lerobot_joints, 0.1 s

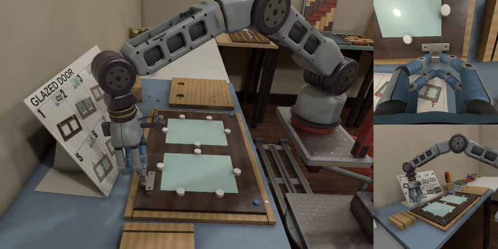R joints -29 55 58 4 74 -62, 902 353 900, -14 0 -99, 0 100 0, 10, tips 18 -13 146, 18 13 147, -18 6 144, -18 -4 144. Torso joints 367. Base. Camera 800 875 1356, -3 -85 -53, -100 0 5
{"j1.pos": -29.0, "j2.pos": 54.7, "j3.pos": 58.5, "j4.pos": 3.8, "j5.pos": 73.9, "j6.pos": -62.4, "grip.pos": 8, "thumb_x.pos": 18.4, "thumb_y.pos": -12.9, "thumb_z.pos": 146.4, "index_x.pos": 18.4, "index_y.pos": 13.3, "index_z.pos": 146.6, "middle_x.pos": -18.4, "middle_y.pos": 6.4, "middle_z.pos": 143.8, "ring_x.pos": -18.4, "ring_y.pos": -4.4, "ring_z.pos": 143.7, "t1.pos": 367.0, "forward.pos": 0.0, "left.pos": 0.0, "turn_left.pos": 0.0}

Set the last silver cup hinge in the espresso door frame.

{"j1.pos": -29.0, "j2.pos": 55.0, "j3.pos": 58.7, "j4.pos": 3.8, "j5.pos": 73.3, "j6.pos": -62.5, "grip.pos": 0, "thumb_x.pos": 18.4, "thumb_y.pos": 2.2, "thumb_z.pos": 139.4, "index_x.pos": 18.4, "index_y.pos": -9.8, "index_z.pos": 135.5, "middle_x.pos": -18.4, "middle_y.pos": -7.7, "middle_z.pos": 136.7, "ring_x.pos": -18.4, "ring_y.pos": 9.7, "ring_z.pos": 136.7, "t1.pos": 367.0, "forward.pos": 0.0, "left.pos": 0.1, "turn_left.pos": 0.0}
